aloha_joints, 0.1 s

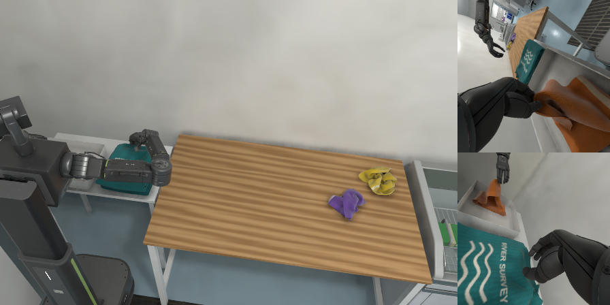R joints 37 79 -51 113 -74 38 140, 474 -260 224, 12 17 -98, 56 80 21, 22, tips 13 22 104, 18 57 105, 3 57 105, -10 57 102, -24 59 92. L joints 71 81 -97 125 91 -30 -64, 423 236 180, 41 0 -91, 0 100 0, 0, tips 20 -45 101, 18 -59 105, 7 -45 107, -10 -47 102, -24 -48 92. Torso joints 822. Base. Camera -861 -888 1651, 69 7 -72, 13 -99 3
[1.239, 1.409, -1.687, 2.179, 1.582, -0.524, -1.117, 0.00, 0.020, -0.045, 0.101, 0.018, -0.059, 0.105, 0.007, -0.045, 0.107, -0.010, -0.047, 0.102, -0.024, -0.048, 0.092, 0.650, 1.373, -0.888, 1.964, -1.297, 0.662, 2.452, 0.28, 0.013, 0.022, 0.104, 0.018, 0.057, 0.105, 0.003, 0.057, 0.105, -0.010, 0.057, 0.102, -0.024, 0.059, 0.092, 0.822, 0.000, 0.000, 0.000]

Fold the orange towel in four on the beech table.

[1.235, 1.494, -1.682, 2.289, 1.487, -0.503, -1.045, 0.00, 0.017, -0.066, 0.088, 0.017, -0.046, 0.101, 0.004, -0.034, 0.100, -0.010, -0.047, 0.102, -0.024, -0.048, 0.092, 0.650, 1.373, -0.888, 1.964, -1.298, 0.662, 2.453, 0.28, 0.013, 0.022, 0.104, 0.018, 0.057, 0.105, 0.003, 0.058, 0.105, -0.010, 0.057, 0.102, -0.024, 0.060, 0.092, 0.822, 0.000, 0.000, 0.000]
